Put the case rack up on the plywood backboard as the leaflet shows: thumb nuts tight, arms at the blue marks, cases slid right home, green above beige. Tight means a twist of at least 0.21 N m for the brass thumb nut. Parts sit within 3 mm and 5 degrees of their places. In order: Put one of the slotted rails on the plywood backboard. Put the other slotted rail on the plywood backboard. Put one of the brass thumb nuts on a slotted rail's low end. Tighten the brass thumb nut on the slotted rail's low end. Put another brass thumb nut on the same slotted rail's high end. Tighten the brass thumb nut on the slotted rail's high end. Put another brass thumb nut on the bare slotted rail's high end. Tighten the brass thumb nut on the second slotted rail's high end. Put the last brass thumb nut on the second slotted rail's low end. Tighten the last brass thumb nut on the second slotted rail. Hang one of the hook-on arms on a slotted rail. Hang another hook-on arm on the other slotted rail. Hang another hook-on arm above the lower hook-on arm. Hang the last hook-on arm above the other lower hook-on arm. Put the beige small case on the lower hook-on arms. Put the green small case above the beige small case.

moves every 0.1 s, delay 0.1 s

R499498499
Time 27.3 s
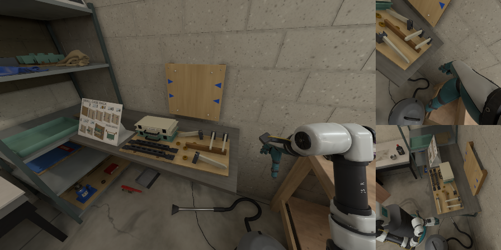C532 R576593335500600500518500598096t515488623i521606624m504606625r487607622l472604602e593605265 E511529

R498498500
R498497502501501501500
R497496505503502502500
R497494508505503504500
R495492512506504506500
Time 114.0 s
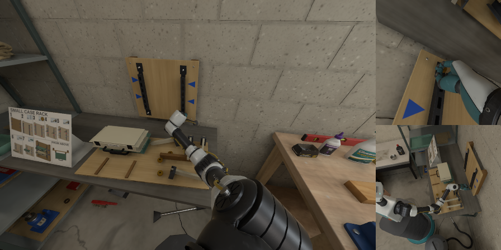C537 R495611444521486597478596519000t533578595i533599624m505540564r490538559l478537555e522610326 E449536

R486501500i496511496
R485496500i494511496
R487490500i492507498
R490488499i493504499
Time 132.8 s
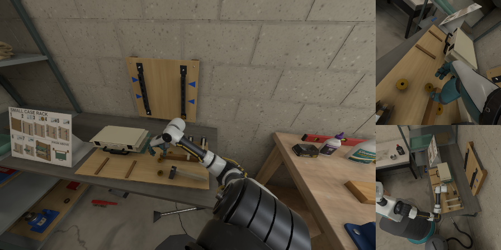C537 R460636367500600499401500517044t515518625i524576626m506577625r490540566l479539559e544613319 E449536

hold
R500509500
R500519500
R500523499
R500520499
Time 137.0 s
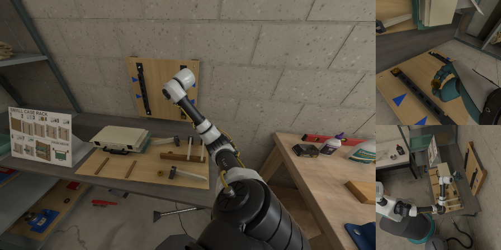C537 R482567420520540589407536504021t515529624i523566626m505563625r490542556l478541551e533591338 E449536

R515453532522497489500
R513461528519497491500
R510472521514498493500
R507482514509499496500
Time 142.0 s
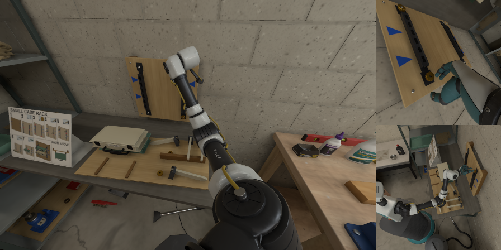C537 R492534437520495598426565519043t515518624i524576625m506576626r490539563l479539559e516580343 E449536

R506472497500504480500r500501501
R506478497500503484500r500501501
R505483497500502488500r500501501
R503489498500501493500
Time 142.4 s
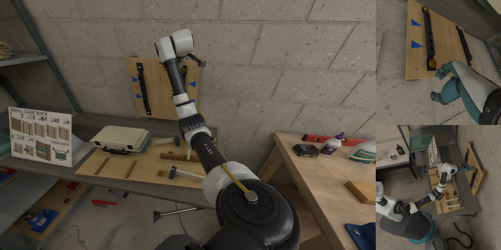C537 R494523436523489597448583522043t515518624i524576625m506576626r490540565l479539559e503570343 E449536

Rr500500501
hold
hold
Rt501501500
Rt516508501i501510500m500504501r500500501
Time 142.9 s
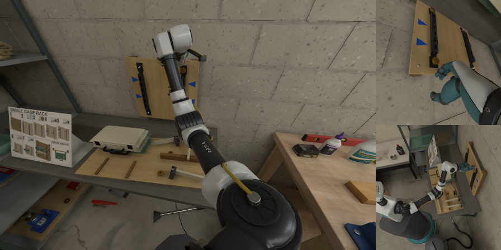C537 R495521436523488596454586522043t515518624i524576625m506576626r490540566l479539559e501568343 E449536

Rt540527493i502531496m500517502r499500517l500498505
Rt551547478i503555482m500551495r496527548l497507529
Rt537562461i501551476m499568480r491579546l488542544
R500498498t502564454i500530482m498550480r493598516l480574527
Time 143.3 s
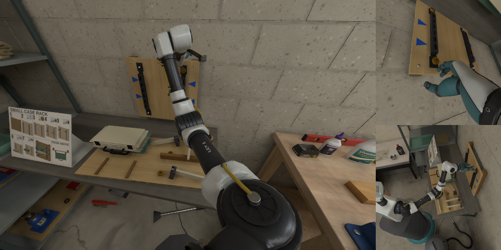C537 R495521436523488596454586522046t553541619i526607622m506597628r489541588l481538568e501568343 E449536

Rt485543469i500512490l483575497
Rt489518486i501508492m499508492l493540487
Rt495502501i501502498m500497502r501509492l499512492
Rt497492510i502489509m500450520r502479512l500495503
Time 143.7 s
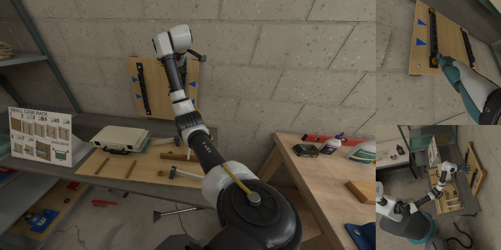C537 R495521436523488596454586522026t558602575i526639601m504648608r482637605l459617592e501568343 E449536

Rt489485516i502480516m501402500r505424511l507458513
Rt480480516i502477517m501404458r507400473l516424491
Rt479484509m500443442r505427445l517431462
Rt487491504r503474445l515465454
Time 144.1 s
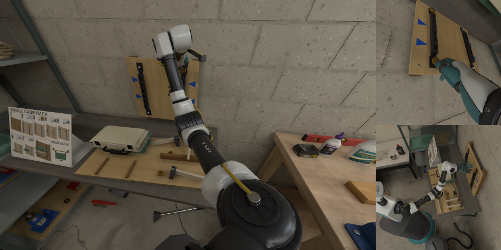C537 R495521436523488596454586522000t548588591i529623614m505554608r487564613l463572604e501568343 E449536

Rt493497500i499492503l506495470
Rt499497501m500500493l500500492
R500498499m500501495l500501496
R501499503500501500500t500498501
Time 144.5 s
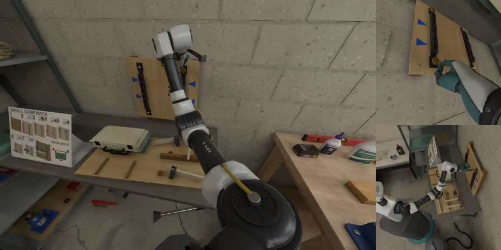C537 R495521436523488596454586522000t533580594i529611621m505539568r490538559l478537557e501568343 E449536

R502499508t499499500
R503500511
R503499512
R503499510
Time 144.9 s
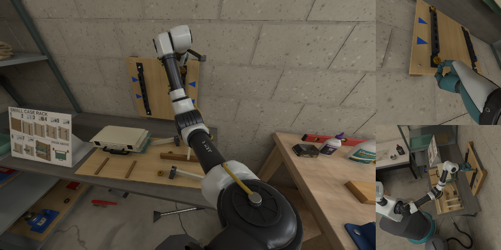C537 R496521440524488596454586523000t533578594i528610621m505540564r490538559l478538555e501566343 E449536

R503499506
R506503501
R510507497
R510511496
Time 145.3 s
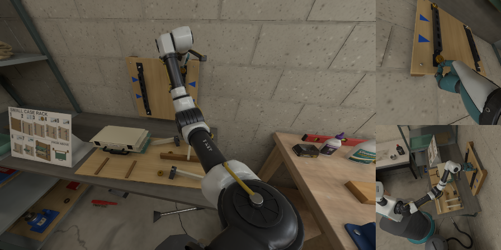C537 R497522443524488596454586523000t533578594i528610621m505540564r490538559l478538555e502565343 E449536

R507513497i502501500
R502513499
R498513500i503505498
R494512501i502506498
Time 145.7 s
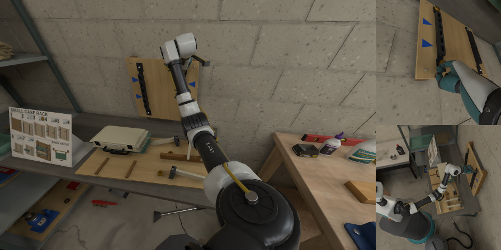C537 R500527443524487596454586523000t533578594i528602624m505540564r490538559l478538555e507570344 E449536

R492510501i501508498
R488507501i499509497
R486504500i499510497
R484500500i499509497
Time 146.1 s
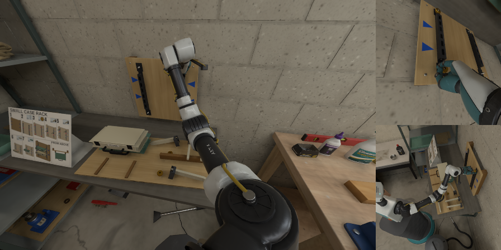C537 R499531443525488596455586523000t533578594i532605623m505540564r490538559l478538555e506573344 E449536

R485495500i497507498
R488491499i496502499
R492489498i495499501
R498487498i495497501
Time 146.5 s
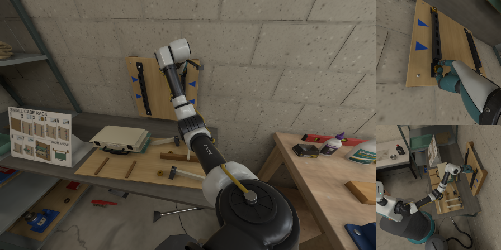C537 R494531443524488596454586522000t533578594i532617618m505540564r490538559l478538555e503571342 E449536

R502488499i496496501
R504487498i497494502
R506489497i499496502
R509490496i500496502
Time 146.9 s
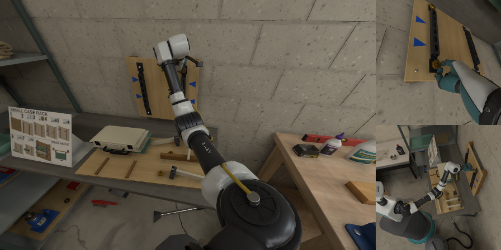C537 R493527444524488596454586522000t533578594i526617618m505540564r490538559l478538555e501568342 E449536

R511493496i502495502
R513496496i504493503
R514500496i506492503
R513505496i508492503
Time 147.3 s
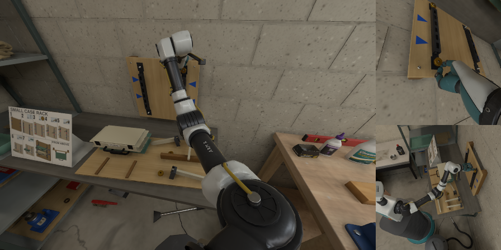C537 R496524443524487596452585523000t533578594i521615619m505540564r490538559l478538555e503567343 E449536

R513508497i510492503
R512511498i512492503
R509514499i513495502
R501515501i510502500
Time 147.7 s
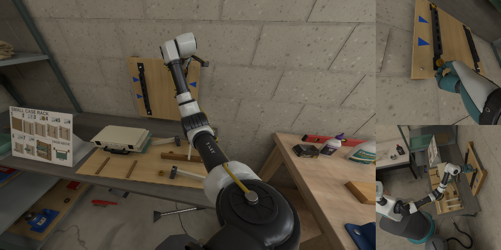C537 R500526443524487596451584524000t533578594i523600624m505540564r490538559l478538555e508570345 E449536

R492511501i505504500
R488506499i500508498
R488503499i496505499
R487500500i495510496
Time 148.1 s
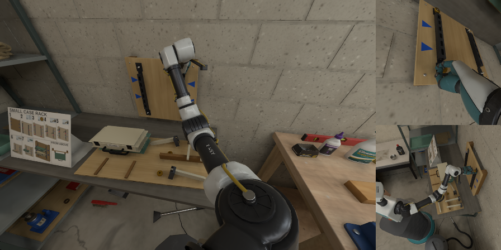C537 R498531443524488596454586523000t533578594i534601624m505540564r490538559l478538555e507573343 E449536

R485496500i493505498
R486491499i492506498
R489488497i492502500
R495485497i494500500
